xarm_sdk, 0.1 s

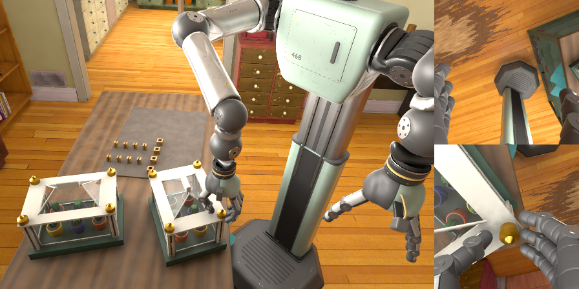R 510 51 169, -1 2 -100, -61 79 2, 33, tips 0 -27 145, 23 24 147, 0 24 147, -23 23 147. L 449 383 377, -1 0 -100, 40 -92 0, 126, tips 0 76 145, 23 -74 147, 0 -74 147, -23 -74 147. Base. Camera 931 440 847, -56 -56 -61, -74 67 6
right.set_servo_cartesian([510.3, 51.1, 168.6, 178.8, 0.2, -142.4])
right.set_gripper_position(223)
right.move_thumb(0.0, -26.6, 144.7)
right.move_index(23.0, 24.0, 146.8)
right.move_middle(0.0, 24.2, 147.1)
right.move_ring(-23.0, 23.5, 146.9)
left.set_servo_cartesian([448.5, 383.4, 376.5, -179.8, 0.3, 23.8])
left.set_gripper_position(850)
left.move_thumb(0.0, 75.7, 144.9)
left.move_index(23.0, -74.1, 146.5)
left.move_middle(0.0, -74.1, 146.5)
left.move_ring(-23.0, -74.1, 146.5)
base.move(0.0, 0.0, 0.0)

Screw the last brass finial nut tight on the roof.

right.set_servo_cartesian([509.7, 51.0, 167.7, 178.8, 0.1, -140.4])
right.set_gripper_position(116)
right.move_thumb(0.0, -15.6, 145.8)
right.move_index(23.0, 18.0, 146.8)
right.move_middle(0.0, 18.2, 147.1)
right.move_ring(-23.0, 17.5, 146.9)
left.set_servo_cartesian([448.5, 383.5, 376.5, -179.8, 0.3, 23.8])
base.move(0.1, -0.1, 0.0)
